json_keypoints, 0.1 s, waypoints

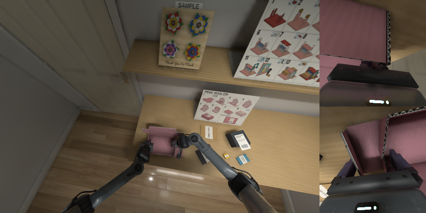R 332 -148 24, 0 4 -100, 11 99 4, 94. L 367 91 22, 56 -6 -83, 10 99 0, 13. Base. Head 0 63. Camera 223 0 946, 45 0 -89, 0 -100 0
{"right": {"points": [331.7, -152.3, 143.7, 326.0, -204.0, 21.6, 338.0, -91.0, 26.1]}, "left": {"points": [300.3, 97.8, 121.6, 368.7, 107.7, 22.1, 365.3, 74.5, 22.1]}, "base": [0.0, 0.0, 0.000], "head": [0.001, 1.101]}

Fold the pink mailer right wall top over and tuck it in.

{"right": {"points": [332.4, -139.1, 165.6, 327.3, -186.8, 42.3, 338.9, -76.0, 49.5]}, "left": {"points": [296.7, 99.4, 104.8, 367.3, 105.9, 6.9, 364.2, 77.1, 7.1]}, "base": [0.5, 0.3, 0.000], "head": [-0.007, 1.102]}
